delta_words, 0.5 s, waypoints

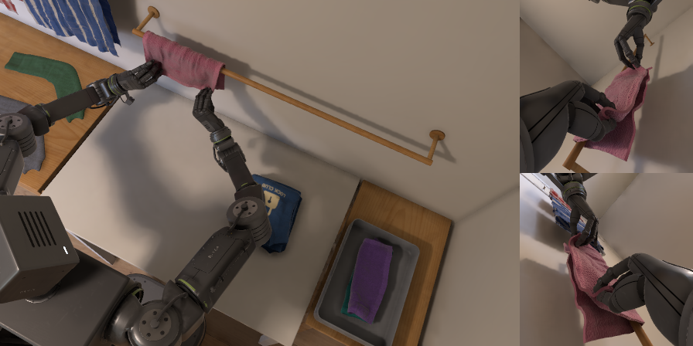R -86 941 696, 4 -27 96, -86 -51 -10, 0, tips 13 37 103, 23 42 104, 2 42 106, -11 38 102, -23 40 92. L -234 935 774, 73 -27 62, -44 50 74, 0, tips 14 -36 102, 24 -46 105, 4 -44 103, -11 -41 102, -24 -74 92. Base. Camera 1999, 7 90 43, 100 -8 0

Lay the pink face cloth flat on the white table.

R left 5 up 5 near 10 tipnear 1 cw 3 tipleft 4t503526485i494490494m502488493r500501500l500501500 L left 5 up 4 near 12 tipnear 5 ccw 3 tipright 3t503476486i492516492m500505498r500500500l500500500 B500500500
